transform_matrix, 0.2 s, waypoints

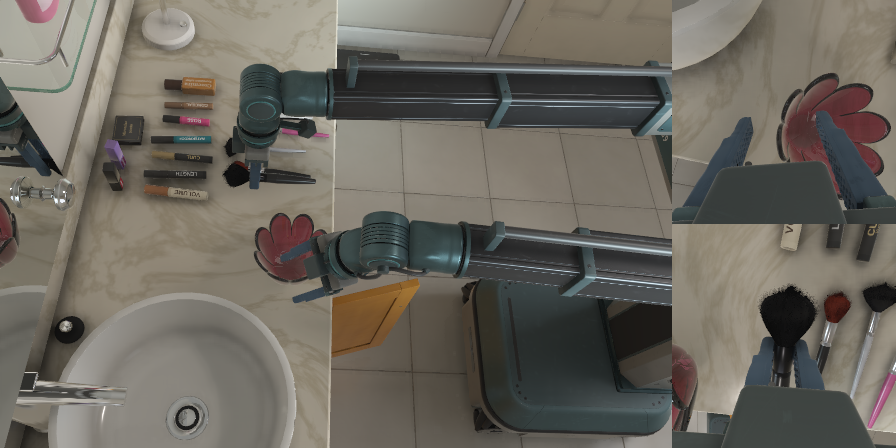R 932 -104 80, 7 0 -100, 5 -100 0, 18. L 849 104 110, 48 -11 -87, 34 -89 29, 60. Camera 858 443 971, -8 -46 -89, -100 -2 10
right matrix: 0.996 0.051 0.072 0.932 0.051 -0.999 0.001 -0.104 0.072 0.002 -0.997 0.080; gripper: 0.018
left matrix: 0.809 0.339 0.480 0.849 0.437 -0.893 -0.105 0.104 0.393 0.295 -0.871 0.110; gripper: 0.060

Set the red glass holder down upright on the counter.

right matrix: 0.996 0.051 0.068 0.931 0.050 -0.999 0.007 -0.104 0.068 -0.003 -0.998 0.042; gripper: 0.000
left matrix: 0.807 0.339 0.483 0.849 0.439 -0.892 -0.107 0.104 0.394 0.299 -0.869 0.072
